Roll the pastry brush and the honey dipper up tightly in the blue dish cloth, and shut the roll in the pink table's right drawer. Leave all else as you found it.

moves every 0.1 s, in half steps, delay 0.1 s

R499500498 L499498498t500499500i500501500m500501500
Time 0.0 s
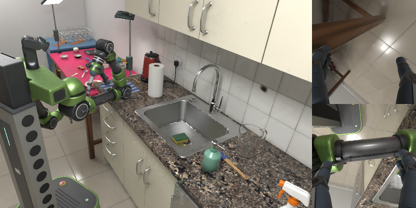C530 R426655561500600500554500584126t500425646i512574647m488574647e453679602 L338803712511588547448545427126t500575645i512426647m488426647e318755616

L498506483t500491500i500509500m500509500
L493520463498502501500t500488500i500512500m500512500
L489536431496506500500t500489500i500511500m500511500
L484548404494508501500t500489500i500511500m500511500
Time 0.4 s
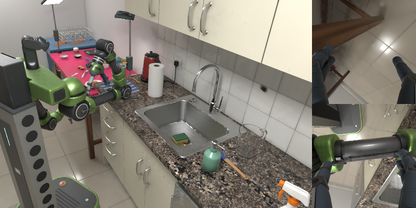C530 R426656561500600500554500584126t500425646i512574647m488574647e453679602 L337804709511588546448544427113t500566646i512436647m488436647e317756614

L484546392494512501500t500489500i500511500m500511500
L490530394497514499500t500489500i500511500m500511500
L504496416505522497500t500489500i500511500m500511500
L522456445512530493500t500489500i500511500m500511500
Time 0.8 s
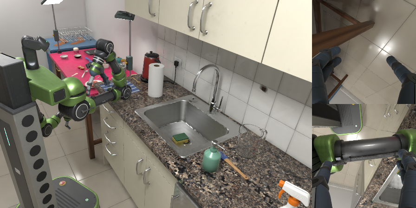C530 R426656561500600500554500584126t500425646i512574647m488574647e453679602 L335811692514589543443543430089t500553646i512448647m488448647e313760600

L535424465519538492500t500489500i500511500m500511500
L540406473523542492500t500489500i500511500m500511500
L542400473525542491500t500498500i500501500m500501500
L539396467526542493500t500492499i500506499m500506499
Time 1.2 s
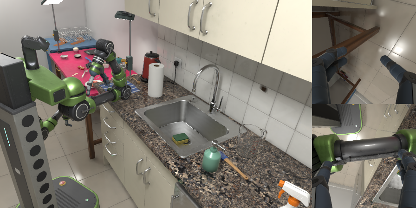C530 R426656561500600500554500584126t500425646i512574647m488574647e453679602 L341800686526584548432551447064t500541646i512460647m488460647e311761590

L535402467524540494500t500496500i500504500m500504500
L527414469522534495500t500495500
L519438476516526496500t500496500i500503500m500503500
L510464485t500486497i500510498m500510498
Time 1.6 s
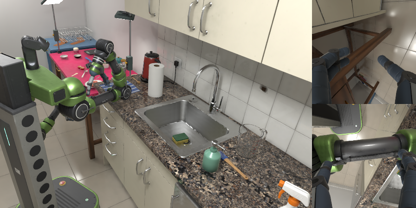C530 R426656561500600500554500584126t500425646i512574647m488574647e453679602 L346784681540576551425559470055t500536646i512464647m488464647e308761583

Lt500499500i500501500m500501500
L501494497i500500501m500500501
Li500497501m500497501
hold
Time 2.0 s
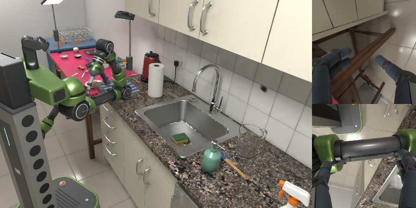C530 R426656561500600500554500584126t500425646i512574647m488574647e453679602 L347781680543575551425561475049t500533645i512467647m488467647e308761581

hold
Lt500501500
hold
L499498498
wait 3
R499496498 L499496498
R499490498e502492499 L499490498e501492502
R499480498e502482499 L499480498e501480502
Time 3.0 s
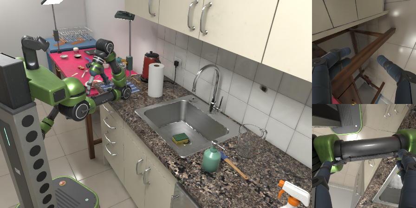C530 R426655561500600500554500584126t500425646i512574647m488574647e453679602 L347781680543575551425561475052t500535646i512466647m488466647e308761581

R498468496e502470499 L500468500e501468502
R498458496e500460500 L500456500e501456502
R498448496e500450500 L500446500e502448504
R499436498e500440500 L499436498e503444505
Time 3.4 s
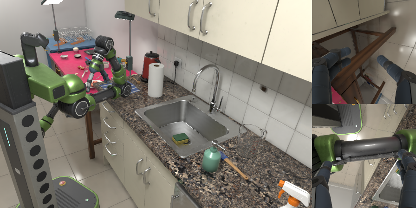C530 R426650561500600500554500584126t500425646i512574647m488574647e453675602 L347776680543574551425561475052t500535646i512466647m488466647e308757581

R499432498e500436500 L499434498e503444505
R499434498e500436500 L499434498e503444505
R499440498e500442500 L499438498e502444504
R499442498e500444500 L499440498e502444504
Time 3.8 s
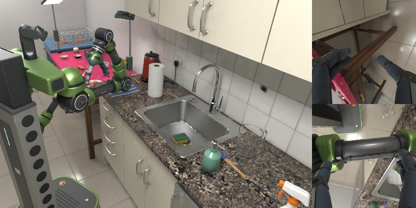C530 R426640561500600500554500584126t500425646i512574647m488574647e453664602 L347765680543575551425561475052t500535646i512466647m488466647e308748582

R499446498e500448500 L499446498e501444502
R499444498e500448500 L499444498e501444502
R499444498e500446500 L499444498e501444502
R499444498e500446500 L499444498e501444502
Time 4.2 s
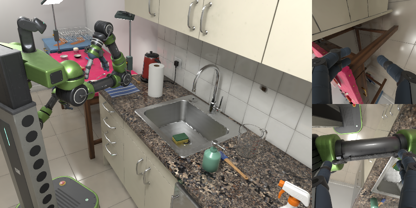C530 R426631561500600500554500584126t500425646i512574647m488574647e453655602 L347756680543575551425561475052t500535646i512466647m488466647e308739582

R498446496e500448500 L499446498e501444502
R498444496e500446500 L499444498e501444502
R498444496e502448499 L499444498e501444502
R499442498e502446499 L500442500e502444504
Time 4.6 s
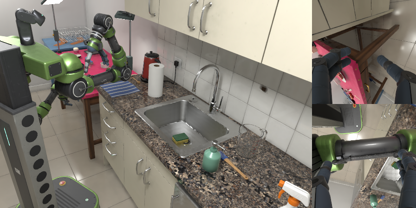C530 R426622561500600500554500584126t500425646i512574647m488574647e453646602 L347747680543575551425561475052t500535646i512466647m488466647e308730582

R499446498e500448500 L500444500e501444502
R499444498e500448500 L500444500e501444502
R499444498e500446500 L499444498e501444502
R499442498e500446500 L499442498e501444502
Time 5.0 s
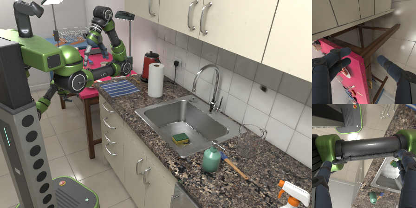C530 R426613561500600500554500584126t500425646i512574647m488574647e453637602 L347738680543575551425561475052t500535646i512466647m488466647e308721582

R498444496e500446500 L499442498e501444502
R498444496e500446500 L499442498e501444502
R498446496e500448500 L499446498e501444502
R499444498e500448500 L499444498e501444502
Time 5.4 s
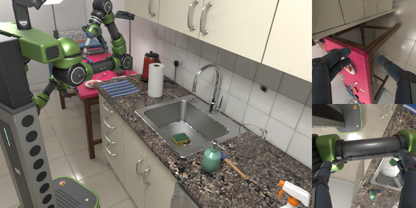C530 R426604561500600500554500584126t500425646i512574647m488574647e453628602 L347729680543575551425561475052t500535646i512466647m488466647e308712582

R499444498e500448500 L499444498e501444502
R499444498e500446500 L499442498e501444502
R499446498e502450499 L499446498e501444502
R498454496e501456497 L499452498e499444498
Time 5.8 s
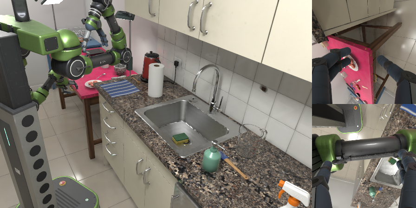C530 R426595561500600500554500584126t500425646i512574647m488574647e453619602 L347720680543575551425561475052t500535646i512466647m488466647e308703582

R498464496e499466498 L499464498e498452496
R498476496 L499476498e499466498
L499486498
hold
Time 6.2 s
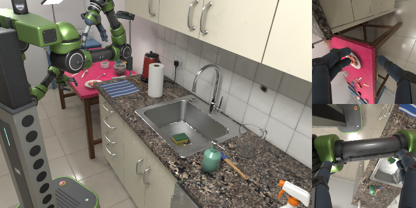C530 R426589561500600500554500584126t500425646i512574647m488574647e453613602 L347715680543575551425561475052t500535646i512466647m488466647e308695581

R499496498
hold
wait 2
R496500500498500505500t500506500i500494500m500494500 L505496497502504504500
R489502504498502513500t500512500i500488500m500488500 L511492496503510505500
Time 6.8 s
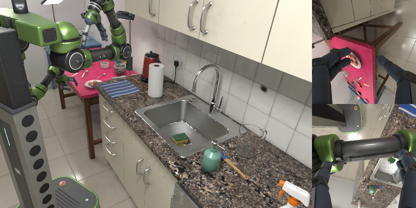C530 R426589561500600500554500584126t500425646i512574647m488574647e453612602 L347714680543575551425561475052t500535646i512466647m488466647e308694581

R481506511495502523500 L524486494505520509500
R472508515493504533500t500511499i500490499m500490499 L534480491507528512500
R468510520493506541500t500511500i500489500m500489500 L542476489508536514500
R465508524492508543500t500511500i500489500m500489500 L546476488507540517500
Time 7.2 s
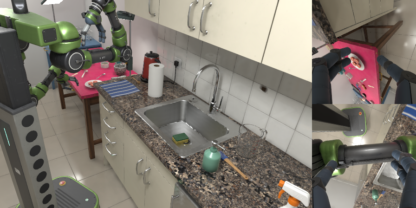C530 R423590563490599498555508583107t500437646i512561647m488561647e454617601 L350713679544575549420558483052t500535646i512466647m488466647e308694582

R465508528493508545500t500512500i500488500m500488500 L546474488508540519500
R467506532495510546500t500511500i500489500m500489500 L547474490510540518500
R470504537495512546500t500511500i500489500m500489500 L549474489510540518500
R472504540497514545500t500512500i500488500m500488500 L549476489509542516500
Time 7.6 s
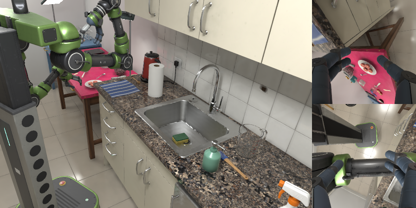C530 R417591567466594495554525580080t500451646i512548647m488548647e455627597 L358709678547578542413550504052t500535646i512466647m488466647e309694585

R476502543497514545500t500512500i500488500m500488500 L549474489509542516500
R478502546499516544500t500512500i500488500m500488500 L546474488509542516500
R481502549501518543500t500512500i500488500m500488500 L546474488510540518500
R486502553502522542500t500512500i500488500m500488500 L548474488510540518500
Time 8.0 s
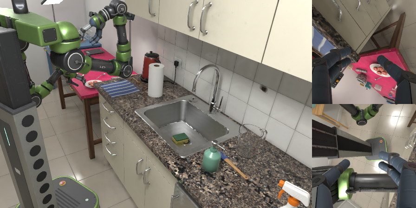C530 R413591575443582497552539576053t500464646i512535647m488535647e455638591 L366705676548580535413541527052t500535646i512466647m488466647e312694588

R491504555502524542500t500504499i500497499m500497499 L549474489510540518500
R495504557502524542500t500512497i500490498m500490498 L549474489509540516500
R499506560503526539500t500502500i500498500m500498500 L549474489509540516500
R503508564505526538500t500510497i500492498m500492498 L548476488507540517500
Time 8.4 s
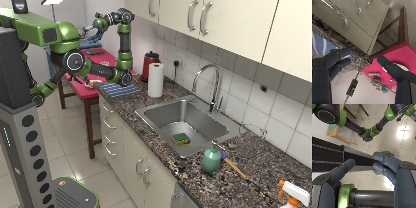C530 R411592584425566505550551570034t500475645i512525646m488526646e454649585 L374701674547583529418531548052t500535646i512466647m488466647e315694592

R509510566506530536500t500498501i500500501m500500501 L549474489508542519500
R516514567506532536500t500504499i500496499m500496499 L547474490510542518500
R521518568505534534500t500496502i500502501m500502501 L547474490509542516500
R526522568507534533500 L548474488509540516500
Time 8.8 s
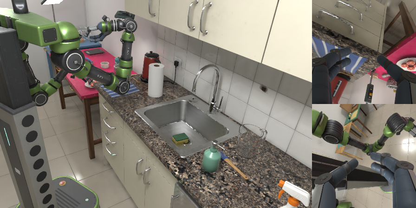C530 R412593595415549519549559564024t500479644i512521646m488521646e452659578 L382697672545587522428520567052t500535646i512466647m488466647e320693596

R530526568507536530500i500502501m500502501 L548474488509540516500
R535530568506538528500 L548474488510540518500
R540534569505540527500 L549474489510540518500
R544538567506540524500 L549474489510540518500
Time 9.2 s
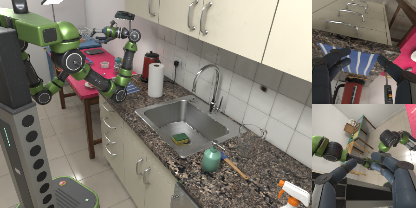C530 R417597607413533538549566556028t500477645i512522646m488522646e448668570 L390694670541590516444510582052t500535646i512466647m488466647e325692599

R547542565505540522500 L549474489509540516500
R549542560505540522500 L549474489509542516500
R545526553506538524500 L548474488509542516500
R538506545510534526500 L548474488509540516500
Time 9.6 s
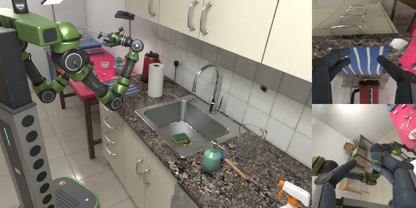C530 R425603618420520557552571547028t500477646i512522647m488522647e443676562 L398690668535593512463501593052t500535646i512466647m488466647e331690602

R532484537512530530500 L548476488509540516500
R528470530514528534500 L549474489509540516500
R529462528515528535500 L549476489508540519500
R531460524515528535500 L549474489510542518500
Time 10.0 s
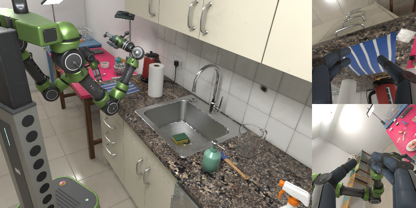C530 R431602625430504571547577543028t500477646i512522647m488522647e438680557 L406686666529595510486494599052t500535646i512466647m488466647e337688604

R538462523515528535500 L548474488509540516500
R543466520515530535500 L548474488509540516500
R547472520512530534500 L546474488509540516500
R551476518510532535500 L548474488509542516500
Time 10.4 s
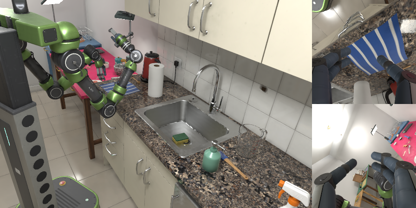C530 R438595630443485581538582543028t500477646i512522647m488522647e435683554 L414682665521597509509489599052t500535646i512466647m488466647e344685606

R557482517509532534500 L548474488509542516500
R559486516508534532500 L548474488509540516500
R562492514507534533500 L546476488509540516500
R565498510504534532500 L544476489509538516500
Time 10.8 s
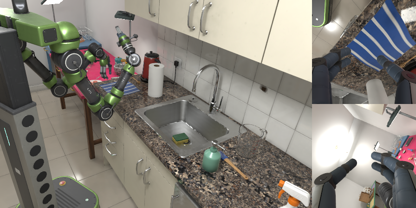C530 R448592633462471588530586541028t500477646i512522647m488522647e431686551 L422678663514599509533487593052t500535646i512466647m488466647e351681608

R567504506502536533500 L536480492507532512500
R568510504501536531500 L526484493505524509500
R570516503500536530500 L513490495503514505500
R569522501498536530500
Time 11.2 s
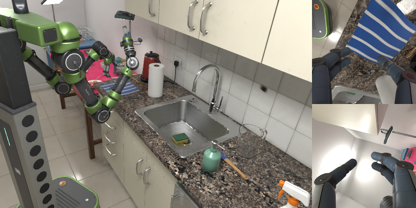C530 R459592634485464592522590538028t500477646i512522647m488522647e426688547 L428675661508599511551486585052t500535646i512466647m488466647e356678609

R570528498496538530500
R566530496495536528500
R547522495497526520500
hold
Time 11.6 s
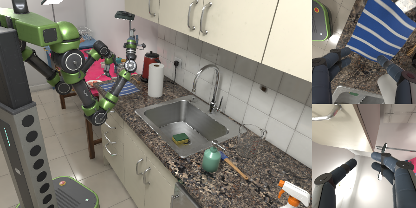C530 R472596634510465593514593533028t500477646i512522647m488522647e422690544 L429675661507599512554486583052t500535646i512466647m488466647e357677609

hold
hold
hold
hold
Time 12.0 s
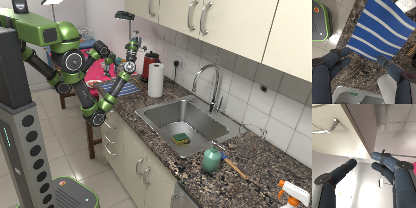C530 R476598634517466593511594532028t500477646i512522647m488522647e421690543 L429675661507599512554486583052t500535646i512466647m488466647e357677609

hold
hold
R495496498
R492496498
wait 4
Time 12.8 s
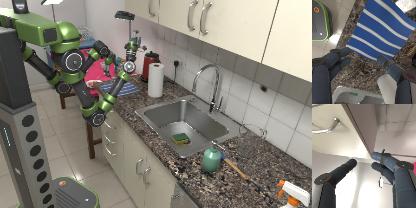C530 R475598634517466593511594532028t500477646i512522647m488522647e421690543 L429675661507599512554486583052t500535646i512466647m488466647e357677609

R520514496496512509500
R541530491493522517500
R559544486491532525500
R563548482490534528500
R565548481490532533500
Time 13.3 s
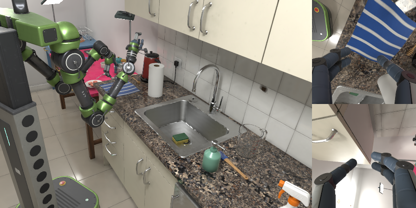C530 R481602633528470591507596529028t500477646i512522647m488522647e419691541 L429675661507599512554486583052t500535646i512466647m488466647e357677609

R566546480491530534500
R565542478493528538500
R564542476494528540500
R561544474494526540500
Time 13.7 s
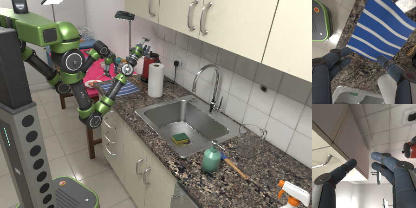C530 R492610630548482586493597524028t500477646i512522647m488522647e417692539 L429675661507599512554486583052t500535646i512466647m488466647e357677609

R558544468494526540500
R551544463493526538500
R544546460489526538500
R533550459484524538500
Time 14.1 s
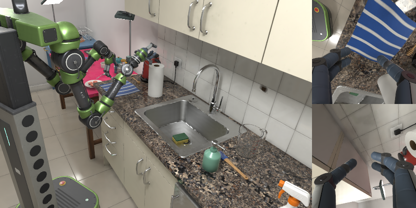C530 R503617625562496578476594524028t500477646i512522647m488522647e417692539 L429675661507599512554486583052t500535646i512466647m488466647e357677609

R522556461479520537500
R510560465476514536500
R500564470471510534500
R489566476468504533500
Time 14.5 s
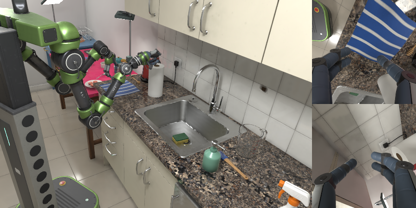C530 R508627618570517570459589519028t500477646i512522647m488522647e417692539 L429675661507599512554486583052t500535646i512466647m488466647e357677609

R481562478467500532500
R480552484472496524500
R480538488477496517500
R485522494
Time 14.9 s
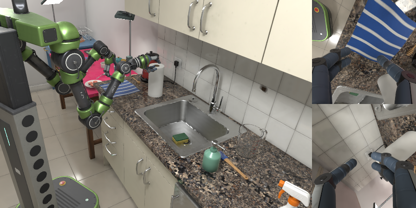C530 R506638615565540564444583505028t500477646i512522647m488522647e417692538 L429675661507599512554486583052t500535646i512466647m488466647e357677609

hold
hold
hold
hold
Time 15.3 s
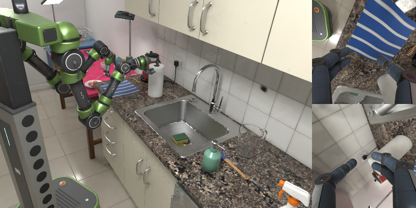C530 R505641614563547562441580500028t500477646i512522647m488522647e416692538 L429675661507599512554486583052t500535646i512466647m488466647e357677609

hold
hold
R499498498
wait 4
B500496498
B500490495
L498498496 B500483492
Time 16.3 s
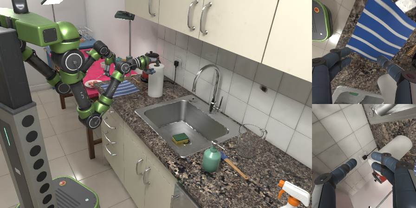C530 R505641613563547562441580500028t500477646i512522647m488522647e417692538 L430675661507599512554486583052t500535646i512466647m488466647e357677609

R503500494501500502500 B500476489
B499468486
R504500495 B499462483
B499456481
